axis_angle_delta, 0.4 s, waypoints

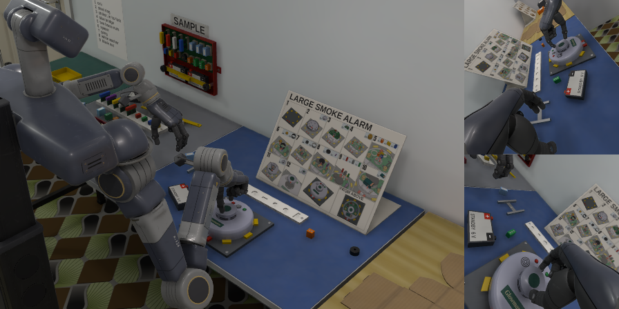R 411 -190 83, 2 1 -100, 95 33 2, 25, tips 15 19 125, 15 75 126, 6 44 73, -10 40 65, -21 39 59. L 480 121 112, 0 0 -100, -35 94 0, 60, tips 15 -9 124, 24 -84 126, 6 -85 126, -10 -40 66, -21 -39 59. Base. Camera -546 -1124 1070, 61 59 -53, 69 -73 -1

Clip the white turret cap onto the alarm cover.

right position: -2.5 0.0 5.9; rotation: 0.25 -0.97 -0.02 0.3; gripper: 4.8; thumb: 0.0 -1.6 0.0; index: 0.0 1.5 0.0; middle: 0.0 0.0 0.1; ring: 0.0 0.0 0.0; little: 0.0 0.0 0.0
left position: -0.1 0.0 0.1; rotation: 0.32 -0.92 0.21 0.1; gripper: 6.0; thumb: 0.0 -0.1 0.0; index: 0.0 0.0 0.0; middle: 0.0 0.0 0.0; little: 0.0 0.0 0.0
base: 0.0 0.0 0.0
